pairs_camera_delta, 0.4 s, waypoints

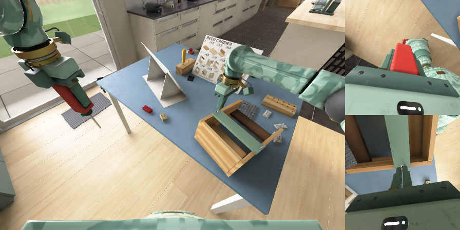R 217 -40 587, -4 71 71, -77 43 -47, 5. L -273 -44 373, 2 63 77, 96 19 -18, 42. Base. Head 0 50. Camera 635, 0 -64 -77

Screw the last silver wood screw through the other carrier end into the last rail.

R: position x=-2 y=-3 z=-4 rotation rx=+0.1 ry=+0.2 rz=-0.1 grip=-5 | L: position x=+0 y=-1 z=-1 grip=-10 | base forward=+0 left=+0 turn_left=+0.0
